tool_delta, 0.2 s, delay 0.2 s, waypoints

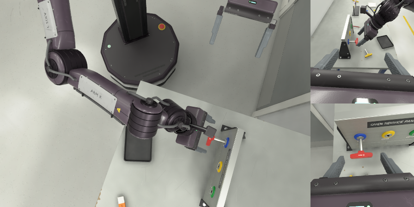R 164 755 35, 60 77 -21, -32 0 -95, 86. L 210 584 257, -25 51 -83, -94 10 34, 110. Camera 892, 0 98 18, 100 0 0

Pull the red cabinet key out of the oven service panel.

R502498522500501500500 L500500500500500500500
